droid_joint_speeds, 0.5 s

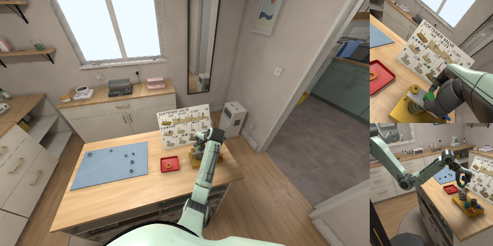R joints 53 23 103 20 -95 -29, 471 -414 170, 0 0 -100, 95 -31 0, 10, tips 20 36 148, 21 77 150, 8 54 76, -14 51 68. Torso joints 718. Camera 67 -45 860, 63 -40 -67, -54 -84 -1

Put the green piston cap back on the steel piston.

[0.00, -0.04, -0.08, 0.00, 0.11, -0.04, 1.00, 0.000, 0.000, 0.000, 0.000, 0.000, 0.000, 0.000, 0.000, 0.000, 0.000, 0.000, 0.000, 0.000]
